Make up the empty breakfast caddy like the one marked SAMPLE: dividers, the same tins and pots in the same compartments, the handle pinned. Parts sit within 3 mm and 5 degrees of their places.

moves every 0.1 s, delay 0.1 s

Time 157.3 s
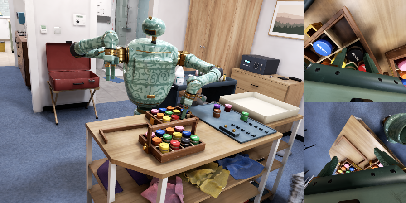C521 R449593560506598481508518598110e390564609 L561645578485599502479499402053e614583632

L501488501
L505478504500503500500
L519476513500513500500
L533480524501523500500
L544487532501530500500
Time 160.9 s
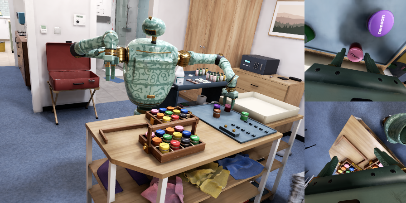C521 R449593560506598481508518598110e390564609 L654647649512599508444500583045e639573713

hold
L500499501
L500490501
L499478500
L498464499500499500500
L495456496500496500500
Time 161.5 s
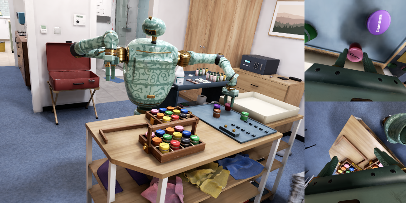C521 R449593560505598481508518598110e390564609 L653643649512599508444500583045e639572714

L483458485501488500500
L470466473501480500500
L460479464500474500500
L455489461500471500500
L451494463500469500500e503510450
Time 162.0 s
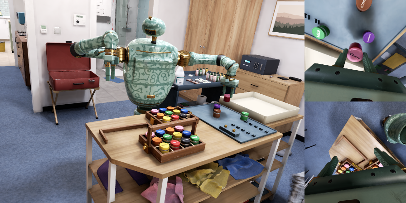C521 R449593560505598481508518598110e390564609 L642624638509599511424500565045e641574704

L449495466500468500500
L448496470500468500500
L446498475500468501500
L444499480499467501500
L442499484499467501500
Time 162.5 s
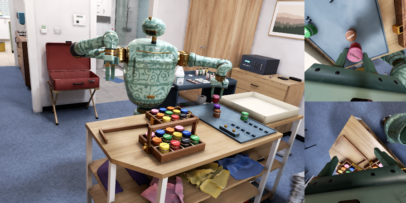C521 R449593560505598481508518598110e390564609 L616622619502599515401500512045e641577678

L440500488500467501500
L439501492500467501500
L438503497500468501500
L439504501500469501500
L439507504499469501500
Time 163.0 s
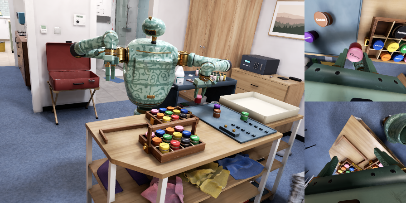C521 R449593560505598481508518598110e390564609 L584623612494599513412501453045e635574659

L443511505499471501500e482504472
L455518505500477502500
L469524503500485502500
L484524502499492501500
L495518501
